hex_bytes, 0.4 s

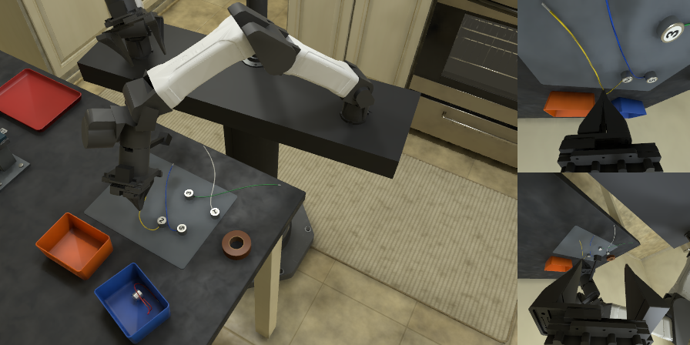R -249 671 849, 32 78 -54, 95 -26 20, 75. L -250 827 556, -14 84 -53, 97 1 -24, 0. Camera 876, 0 79 61, 100 0 0

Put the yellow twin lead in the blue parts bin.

8008008008008008000006EA9C361B87B70B88FFFF
